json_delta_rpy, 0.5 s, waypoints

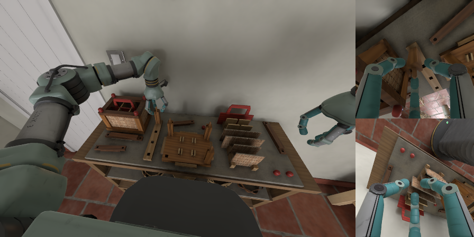R 375 -376 266, 0 0 -100, 0 100 0, 26, tips 0 -21 146, 18 10 146, -18 10 146. L 573 189 140, -1 0 -100, 0 -100 0, 44, tips 0 30 146, 26 -15 147, -26 -15 147. Base. Camera 106 10 569, 69 9 -72, 13 -99 0

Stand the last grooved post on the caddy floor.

{"right": {"position": {"x": -0.1, "y": -0.3, "z": 0.1}, "grip": 0.19, "thumb": {"thumb_x": 0.0, "thumb_y": 0.0, "thumb_z": -0.4}, "index": {"index_x": 0.3, "index_y": 0.3, "index_z": 0.1}, "middle": {"middle_x": -0.3, "middle_y": 0.3, "middle_z": 0.1}}, "left": {"position": {"x": 0.0, "y": 0.6, "z": -48.3}, "rotation": {"roll": 0.1, "pitch": -0.5, "yaw": 0.0}, "grip": 0.30, "thumb": {"thumb_x": 0.0, "thumb_y": -0.8, "thumb_z": 0.4}, "index": {"index_x": -0.1, "index_y": 0.0, "index_z": 0.1}, "middle": {"middle_x": -0.1, "middle_y": -0.1, "middle_z": -0.1}}, "base": {"forward": 0.1, "left": 0.0, "turn_left": 0.0}}
